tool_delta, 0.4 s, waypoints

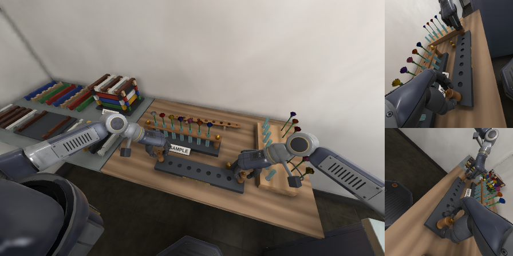R 197 547 263, 0 100 -1, -98 0 19, 26, tips 15 26 124, 24 67 125, 7 67 125, -10 42 58, -22 41 52. L -142 548 360, 0 100 0, -96 0 -27, 27, tips 15 -26 125, 24 -67 125, 6 -68 125, -10 -40 62, -21 -39 56. Base. Camera 631, 0 73 68, 100 0 0

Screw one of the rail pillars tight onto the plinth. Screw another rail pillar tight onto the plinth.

R500501500500500414496t500503500i500496500m500498501r500498508l501498507 L501500500499501428494t500495500i500503500m500503500r500500503l500500503 B500500500
